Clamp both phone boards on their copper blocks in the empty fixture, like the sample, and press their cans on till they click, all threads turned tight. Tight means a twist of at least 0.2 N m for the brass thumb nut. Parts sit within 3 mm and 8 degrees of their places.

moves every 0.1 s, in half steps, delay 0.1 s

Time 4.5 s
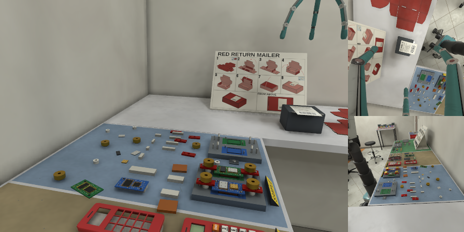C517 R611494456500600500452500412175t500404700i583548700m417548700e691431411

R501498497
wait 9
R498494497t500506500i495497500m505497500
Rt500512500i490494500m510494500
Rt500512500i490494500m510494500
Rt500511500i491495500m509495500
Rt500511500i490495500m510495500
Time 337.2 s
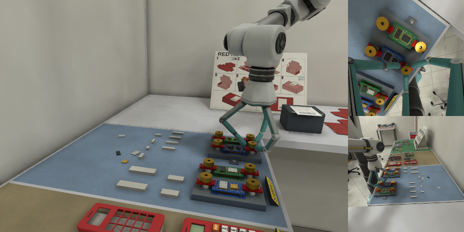C517 R552573397501600505599499489030t500478667i518511667m482510667e604466456

R502498498497356495500
R502498498499354494500
R502498498499354496500
R500496498499354496500
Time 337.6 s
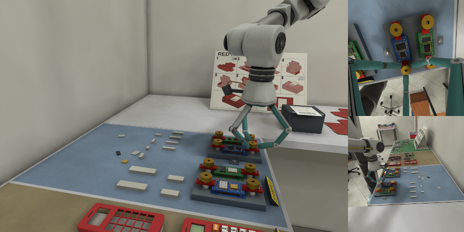C517 R552573397501600504568496573030t500478667i518511667m482510667e604466456

R502498498499356494500
R502498498499356494500
R502498498499356494500
R502498498499354494500
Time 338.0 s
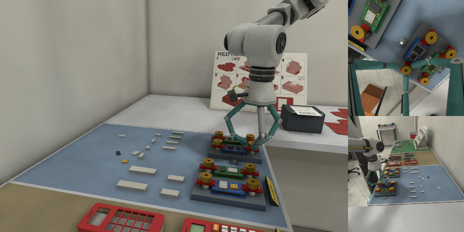C517 R552573397501600504503496600030t500478667i518511667m482510667e603465456

R502498498499354494500
R502498498499356494500
R500498498499356494500
R502498498499356494500
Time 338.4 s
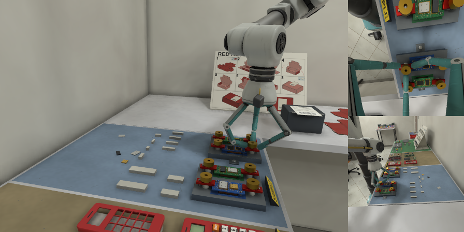C517 R552573397501600504421498562030t500478667i518511667m482510667e603464456

R502498498499354494500e497486503
R501498496499370494500t500505500i496497500m504498500
R501498496499398496500
R501498496500444498500i496498500m504498500
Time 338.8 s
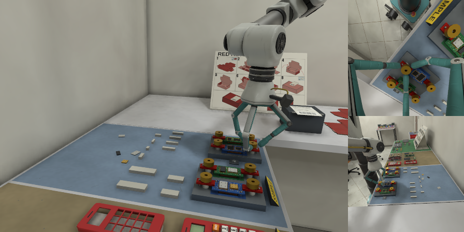C517 R552573397501600504400501495028t500479667i518510667m483510667e602464456

R502498498500496500500i498499499m502499499
R502498498500550502500t500503498i496497497m504497497
R502498498501592504500t500505497i493495496m507496496
R502498498501620504500
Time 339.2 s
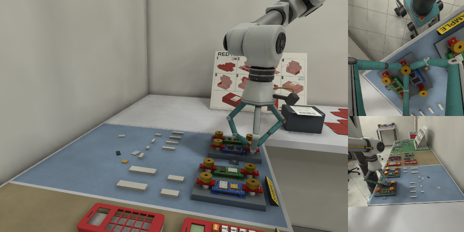C517 R552573397501600504402502481021t500483667i515508667m486509667e602464456

R502496498501632504500t500506497i493496497m507495497
R502496498501636504500i493497497
R502496498503636505500
R501498496503636505500
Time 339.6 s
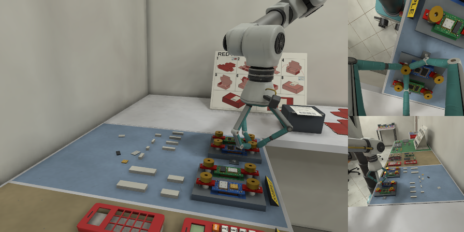C517 R552573397501600504418499557019t500484666i514507667m487508667e603464456

R501498496503638505500
R501498496501638506500
R501496496501638506500
R501496496501638506500
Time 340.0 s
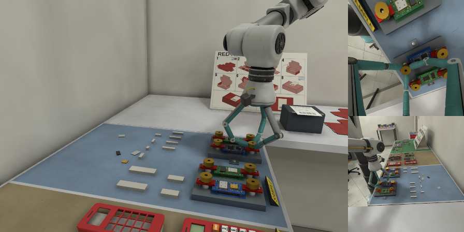C517 R552573397501600504483496598019t500484666i514508667m487509667e603465456

R501498496503638505500
R502498498503636505500
R500498498503636505500
R500498498501636506500t500505498i492496496m506494496
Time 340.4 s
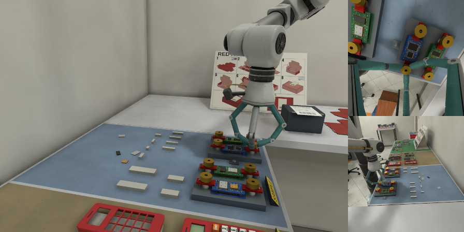C517 R552573397501600504557496582019t500484666i514508667m487509667e604466456

R500498498501638506500
R500498498501638506500e502488502
R500498498503638505500
R500498498503638505500
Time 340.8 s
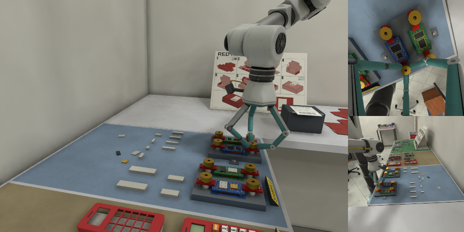C517 R552573397501600504598499518019t500484667i514508668m486509667e604465456

R500498498503638505500
R500498498503638505500
R500498498501638506500
R500498498501636504500
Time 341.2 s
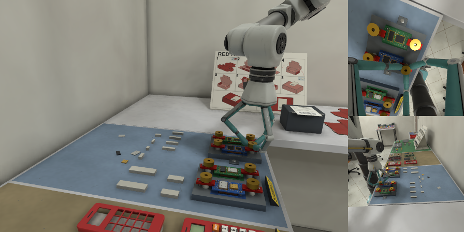C517 R552573397501600504587502451019t500484667i514508668m486509667e604466456

R500498498501636504500
R500498498503638503500
R500498498503638505500
R500498500503632505500
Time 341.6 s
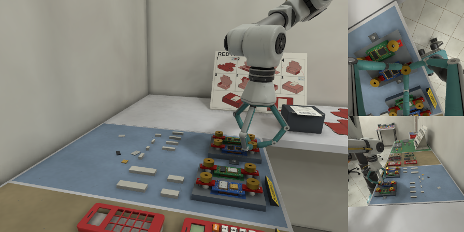C517 R552573397501600504527503404019t500484667i514508667m486509667e605467455

R502498500501622506500
R502498500501594504500
R502498500500558502500
hold
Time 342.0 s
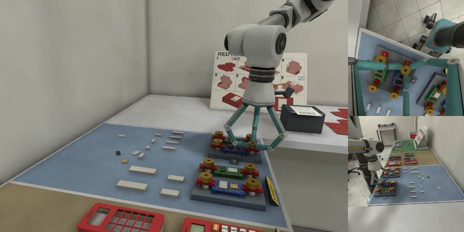C517 R552573397501600504459504409020t500484667i514508667m486509667e606468455

hold
hold
hold
R502498500500494500500t500504498i495497497m504495498
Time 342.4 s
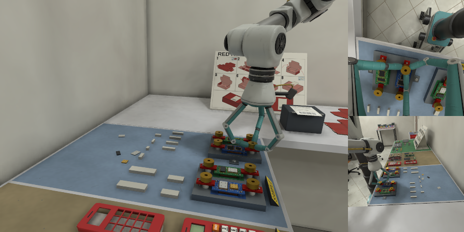C517 R552573397501600504448504414020t500484667i514508667m486509667e606468455

R502498500500482498500t500501499i498499499m502498499
R502498500500444498500t500499500i500500501m499500500
R502498498499402496500i501500500m499501500
R502498498499372496500t500498500i502500500m498502500
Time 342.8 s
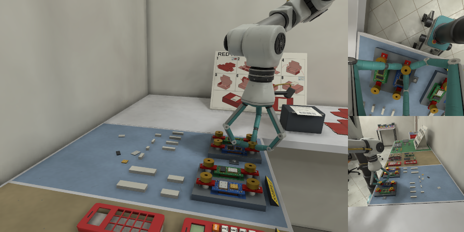C517 R552573397501600504472504404022t500482667i515510668m485509667e606467455

R502498498499360494500t500497500i502500499m498502500
R502498498499356494500t500497500i502501499m497502500
R502498498499354494500i503502500
R501498496499354494500i502501500
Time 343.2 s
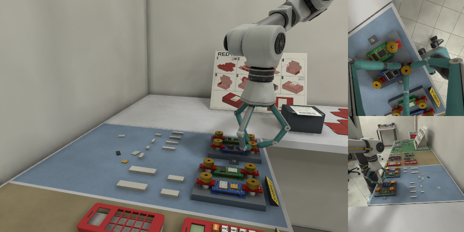C517 R552573397501600504550503413028t500479667i517510667m482511667e605467455

R502498498499354496500m499500500
R501498496499356496500
R502498498499356494500
R502498498499356494500e499484504
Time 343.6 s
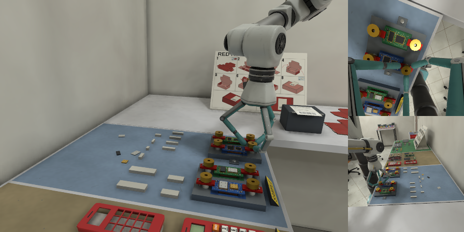C517 R552573397501600504595501468030t500479667i518511667m482511667e605467456

R502498498499354494500
R502496498499354494500
R501498496499354494500
R502498498499356494500
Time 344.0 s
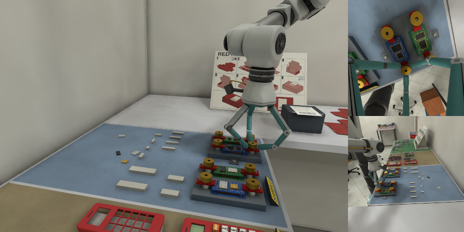C517 R552573397501600504582497557030t500479667i518510667m482511667e604466456

R502498498499356494500
R502498498497356495500
R502498498497354495500
R502498498497354495500
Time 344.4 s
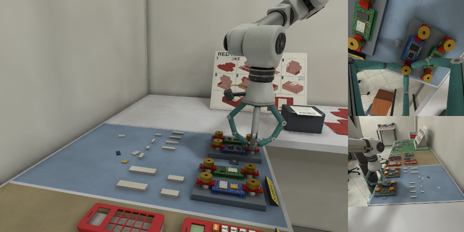C517 R552573397501600504513496599030t500479667i518510667m482511667e603465456

R502498498499354494500
R502498498499356494500
R499498496499356496500
R501498496499356494500
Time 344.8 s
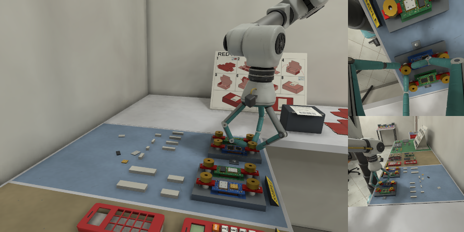C517 R552573397501600504444497583030t500479667i518510667m482511667e603465456

R502498498499354494500
R502498498499354494500
R500498498499360494500t500502500i498499500m502498500
R502498498499384496500t500504500i496498500m504497500
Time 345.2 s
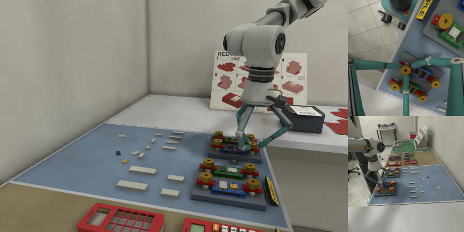C517 R552573397501600504401500514030t500479667i518510667m482511667e603465456

R502498498499418496500t500504500
R502496498500472498500t500501500i499499500m501500500
R502496498500522500500t500503498i496498498m504498498e500488502
R502498498501572504500
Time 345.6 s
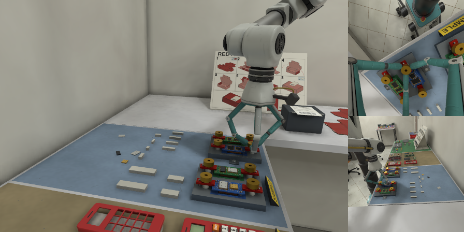C517 R552573397502600504403502477022t500482667i515509667m485509667e602464456

R502498498501608506500
R501498496501628506500t500504499i496498498m504497498
R501498496501634506500i495498498
R501498496501636506500t500504498i494497497m505497497
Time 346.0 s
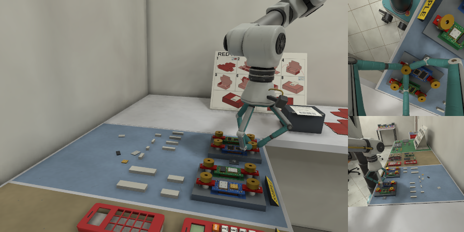C517 R552573397501600504405500532020t500484666i515508667m486508667e602464456

R501498496501636506500t500505498i494497497m506497497
R502498498501638504500t500505497i493496496m507496496
R500498498501638504500
R500496498503638503500
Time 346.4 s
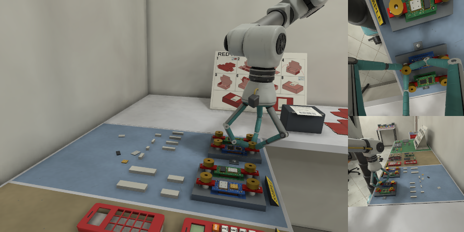C517 R552573397501600503464497593019t500484666i514508667m486508667e603464456

R500496498503638505500
R500496498503636505500
R500498498503636505500
R500498498501636506500
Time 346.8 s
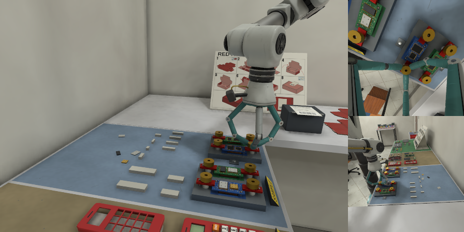C517 R552573397501600504540496592019t500484666i514508667m486508667e604465456

R500498498501638506500
R500496498501638506500
R500496498503638505500
R500498498503638505500e503492503
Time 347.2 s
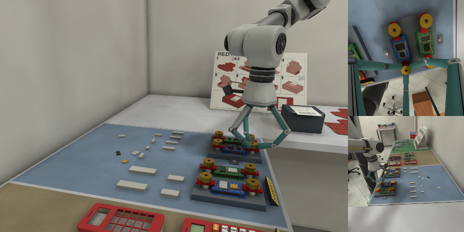C517 R552573397501600504593498537019t500484666i514508667m486508666e604466456

R500498498503638505500
R500498498501638506500
R502498498501638504500
R502498500501636504500
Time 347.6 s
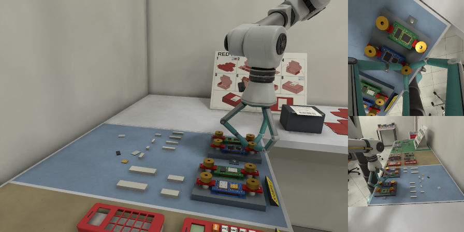C517 R552573397500600505595501469019t500484666i514508667m487509666e604466456

R502496500501636504500m505495498
R502498500501636506500
R502498498503638505500
R502498498503638505500
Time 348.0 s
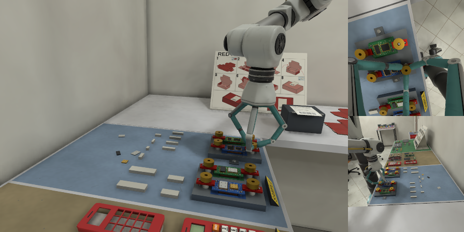C517 R552573397501600504537504407019t500484666i514508667m486508666e605467455

R502498498501636504500
R502498498501628506500
R502496498501612504500
R502496498501576504500
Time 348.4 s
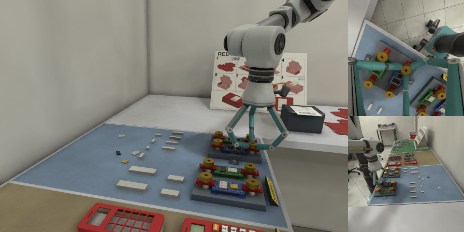C517 R552573397501600504472504404019t500484666i514508667m486508666e606468455

R502498498500540502500
hold
hold
hold
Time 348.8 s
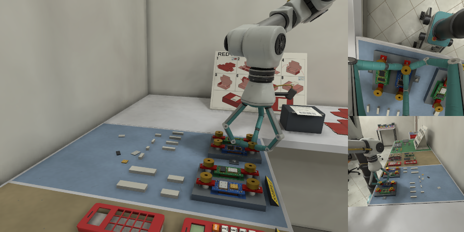C517 R552573397501600504449504414019t500484666i514508667m486508667e606468455

hold
R502496498500494500500t500502499i496499498m503498498
R502496498500482498500t500499500i499500500m501500500
R502498498500444498500i501500500m499500500
R502498498499404496500t500498500i502500500m499501500
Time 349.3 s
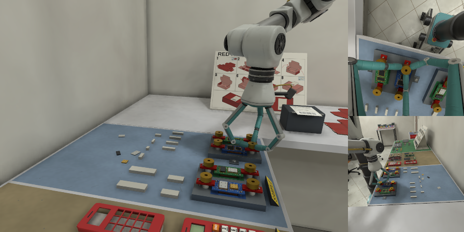C517 R552573397501600504458504409022t500483666i515509667m485508667e606468455

R502498498499374496500t500498500i502500500m498501500
R502498498499360494500t500497500i502501500m498502500
R502498498499356494500t500499500
R501498496499356494500t500499500i502501500m498501500
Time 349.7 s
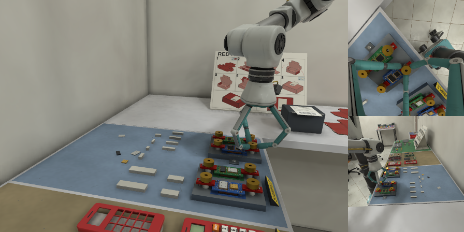C517 R552573397501600504531503405027t500480666i517510667m483510667e605467455

R501498496499356496500t500499501m499501500e495484503
R501498496499356496500
R502498498499354496500
R502498498499354494500
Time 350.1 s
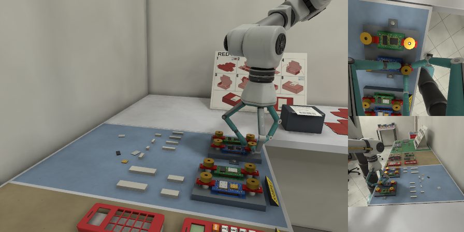C517 R552573397501600504591501459029t500479667i519510667m482511667e604466456

R502496498499354494500
R502498498499356494500
R502498498499356494500
R502498498499356494500
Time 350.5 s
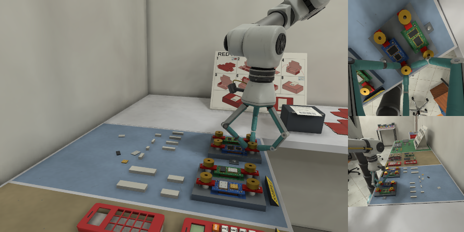C517 R552573397501600504595498530029t500479667i519510667m482511667e604466456

R502498498499354494500
R502498498499354494500
R502498498499354494500
R500498498499356494500
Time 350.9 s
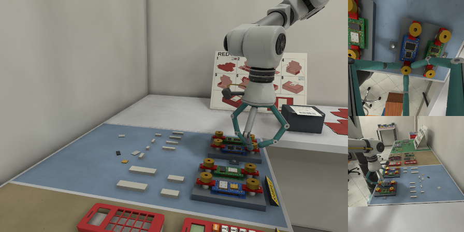C517 R552573397501600504533496594029t500479667i519510667m482511667e603465456

R502498498499356494500
R502498498497356495500
R502498498497354495500
R502498498499354494500
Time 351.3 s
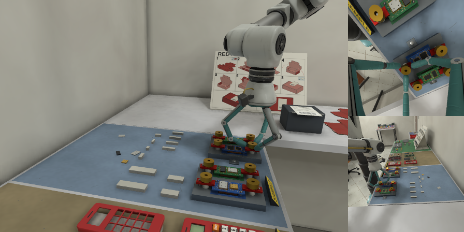C517 R552573397501600504453497588029t500479667i519510667m482511667e603465456

R502498498499354494500
R501498496499356494500
R502496498499356494500
R502498498499360494500t500503500i498499500m502499500
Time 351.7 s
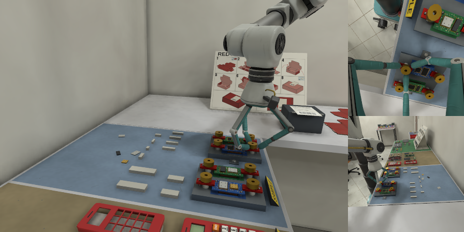C517 R552573397501600504403500525029t500479667i519510667m482511667e603465456

R502498498499382496500t500505500i496498500m504498500
R502498498499416496500i496498500
R500498498500472500500t500501500i499500500m501499500
R502498498500524502500t500502498i497499498m503498498
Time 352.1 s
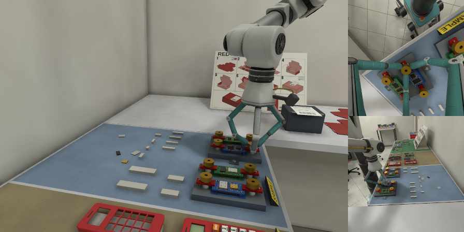C517 R552573397501600504404502473022t500483668i515509667m485509667e602464456

R501498496501574504500t500505497i495497497m506497497e502490502
R501498496501608504500m505497497
R499496496501626504500m504498498
R499496496501634504500
